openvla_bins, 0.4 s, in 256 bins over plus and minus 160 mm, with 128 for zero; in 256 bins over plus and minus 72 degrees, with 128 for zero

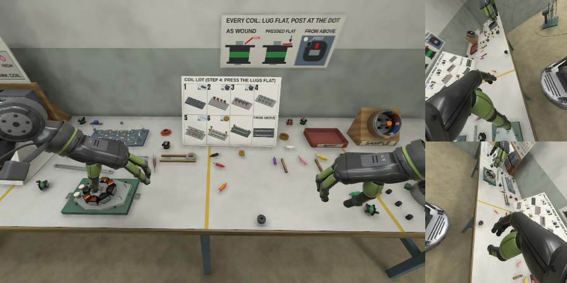R 276 126 420, -1 74 67, -89 -31 33, 29, tips 15 24 124, 23 68 125, 6 69 126, -10 41 66, -21 39 60. L -221 101 458, 0 76 65, -96 17 -20, 96, tips 15 12 123, 24 -106 124, 7 -106 126, -10 -40 66, -21 -39 60. Base. Head 6 41. Camera 1383, 0 -75 -66

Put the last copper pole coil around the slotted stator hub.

128 128 128 128 128 128 77 128 128 128 128 128 128 128 128 128 128 128 128 128 128 128 128 128 128 128 128 128 255 128 128 128 128 128 128 128 128 128 128 128 128 128 128 128 119 114 122 128 128
